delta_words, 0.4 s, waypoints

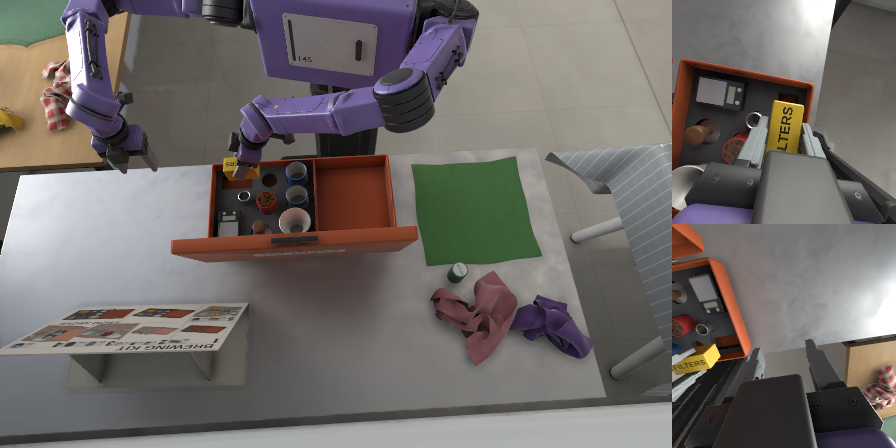R -465 899 544, 0 100 0, -100 0 -7, 59. L -252 984 594, -41 91 -2, -6 0 100, 44. Base. Camera 1111, -1 92 40, 100 1 0

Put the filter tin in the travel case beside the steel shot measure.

R right 0 tipaway 0 L left 27 down 31 away 5 tipnear 1 close 3 B500500500
